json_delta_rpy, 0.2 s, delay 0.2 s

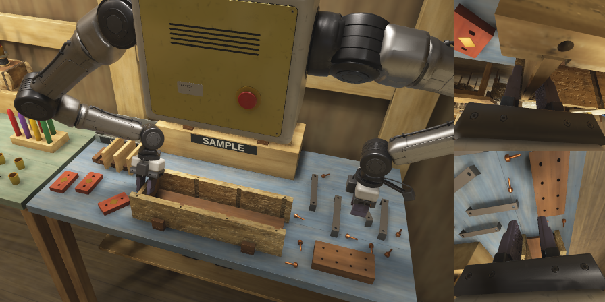R 130 -345 188, 1 0 -100, -100 -1 -1, 27. L 103 298 90, -42 0 -91, 0 -100 0, 24. Base. Camera -639 -188 888, 77 22 -60, 30 -95 2

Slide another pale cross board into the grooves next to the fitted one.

{"left": {"position": {"x": 0.7, "y": 0.3, "z": 33.7}}}
